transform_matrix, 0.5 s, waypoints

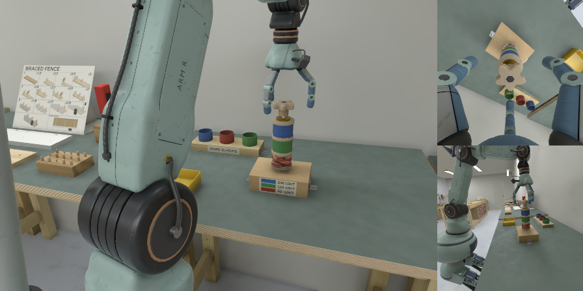R 462 -111 243, 0 0 -100, -13 99 0, 120, tips 0 -68 146, 59 34 147, -59 34 147. Base. Camera -312 -226 458, 86 33 -40, 34 -94 -5
matrix: -0.992 -0.128 -0.001 0.462 -0.128 0.992 0.001 -0.111 0.001 0.001 -1.000 0.243; gripper: 0.120; thumb: 0.000 -0.068 0.146; index: 0.059 0.034 0.147; middle: -0.059 0.034 0.147
base: 0.000 0.000 0.000

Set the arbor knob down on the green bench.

matrix: -0.987 -0.162 -0.002 0.462 -0.162 0.987 0.000 -0.112 0.002 0.000 -1.000 0.243; gripper: 0.095; thumb: 0.000 -0.056 0.147; index: 0.046 0.027 0.147; middle: -0.047 0.026 0.147
